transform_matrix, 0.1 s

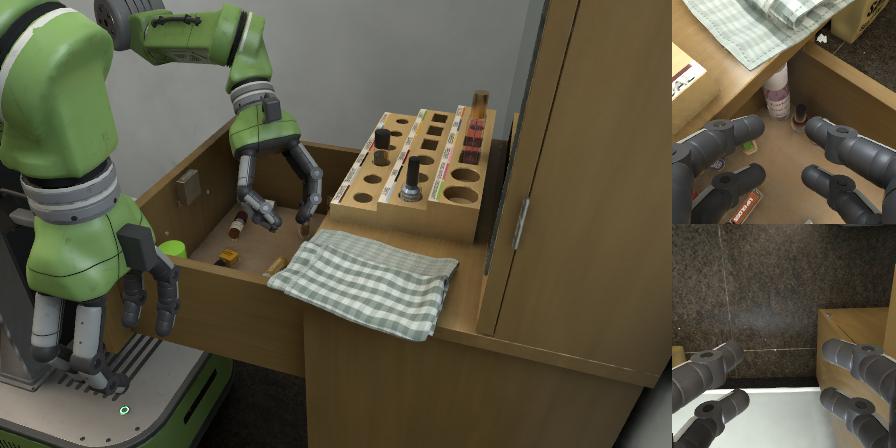R 451 -363 207, 0 0 -100, 0 100 0, 50, tips 18 -33 147, 18 33 147, -18 33 147, -18 -33 147. L 490 -75 167, 46 -48 -75, -76 -64 -6, 25, tips 18 21 146, 18 -21 147, -18 -20 147, -18 21 147. Base. Camera 725 -613 564, -24 78 -57, 95 30 1
right matrix: -1.000 0.000 -0.003 0.451 0.000 1.000 -0.001 -0.363 0.003 -0.001 -1.000 0.207; gripper: 0.050; thumb: 0.018 -0.033 0.147; index: 0.018 0.033 0.147; middle: -0.018 0.033 0.147; ring: -0.018 -0.033 0.147
left matrix: 0.452 -0.764 0.461 0.490 -0.595 -0.643 -0.482 -0.075 0.664 -0.056 -0.745 0.167; gripper: 0.025; thumb: 0.018 0.021 0.146; index: 0.018 -0.021 0.147; middle: -0.018 -0.020 0.147; ring: -0.018 0.021 0.147
base: 0.000 0.000 0.000

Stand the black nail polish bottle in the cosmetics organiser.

right thumb: 0.018 -0.034 0.146
left matrix: 0.401 -0.839 0.367 0.479 -0.643 -0.544 -0.539 -0.097 0.652 -0.020 -0.758 0.118; index: 0.018 -0.021 0.146; middle: -0.018 -0.020 0.146; ring: -0.018 0.020 0.146
